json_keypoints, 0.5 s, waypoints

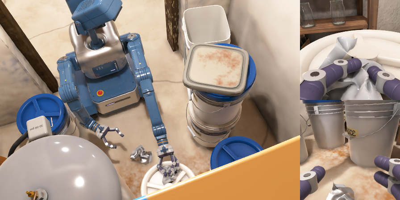R 587 -78 247, 75 63 -20, 65 -76 0, 66, tips 0 -42 146, 12 40 146, -12 40 146. L 926 151 401, 97 -9 -22, -12 -99 -12, 24, tips 0 32 145, 12 7 143, -12 -25 145. Camera 1345 49 2024, -47 8 -88, 33 94 -9
{"right": {"points": [497.2, -153.7, 270.9, 559.4, -44.9, 247.4, 614.8, -110.4, 247.5], "thumb": [0.0, -42.5, 145.5], "index": [11.5, 40.4, 146.5], "middle": [-11.5, 40.4, 146.5]}, "left": {"points": [809.3, 161.6, 427.0, 923.4, 129.6, 398.2, 928.4, 172.7, 403.4], "thumb": [0.0, 31.7, 144.5], "index": [11.5, 6.7, 143.2], "middle": [-11.5, -24.9, 145.3]}}

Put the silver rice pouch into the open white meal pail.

{"right": {"points": [497.3, -153.6, 270.8, 559.5, -45.0, 247.3, 614.7, -110.3, 247.4], "thumb": [0.0, -42.2, 145.5], "index": [11.5, 40.6, 146.5], "middle": [-11.5, 40.6, 146.5]}, "left": {"points": [809.4, 161.2, 427.4, 924.4, 137.8, 399.5, 927.5, 163.5, 402.7], "thumb": [0.0, 26.9, 143.5], "index": [11.5, 8.2, 141.9], "middle": [-11.5, -19.1, 144.1]}}
